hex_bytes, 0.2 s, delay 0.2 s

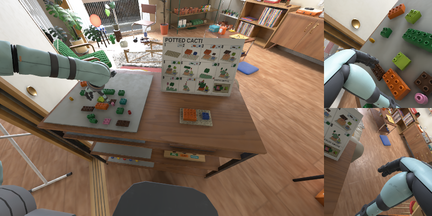R 410 122 251, -4 100 -7, 53 8 85, 81, tips 13 -10 103, 18 89 104, 3 90 105. L -334 420 401, 0 100 0, 98 0 -21, 81, tips 13 10 104, 20 -89 105, 6 -89 105. Base. Head 7 43. Camera 495, -1 78 63, 100 2 0

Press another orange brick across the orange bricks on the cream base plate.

8028048018008008000008008008008008008008008008008007F88117F98127EA000800800800800800800800800800800800800800800
